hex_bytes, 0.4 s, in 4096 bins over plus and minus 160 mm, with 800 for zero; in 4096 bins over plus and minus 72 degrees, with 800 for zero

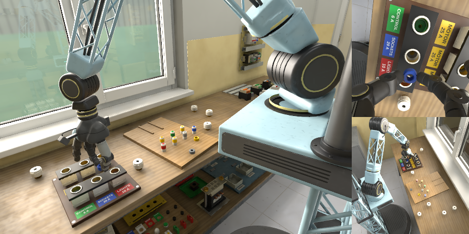R -282 431 596, 1 100 0, -78 0 63, 21, tips 0 -24 176, 30 101 173, 0 21 178, -30 101 173. Camera 544, -2 41 91, 100 5 0

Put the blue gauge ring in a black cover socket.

8F883B807800800800F4C800800800800800800800800800800800800
